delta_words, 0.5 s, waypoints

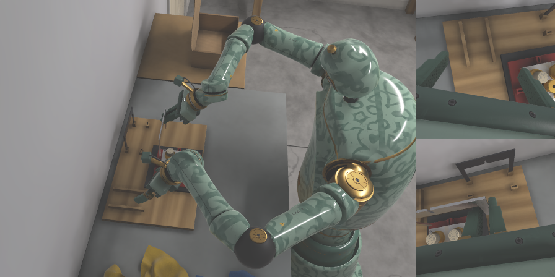R -75 1090 1028, -72 69 6, 8 0 100, 11. L -106 1114 777, -51 82 26, 46 0 89, 110. Camera 1234, 4 75 65, 100 -6 0

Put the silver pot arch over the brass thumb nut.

R right 49 down 30 near 52 tipleft 1 close 11 L right 0 tipaway 0
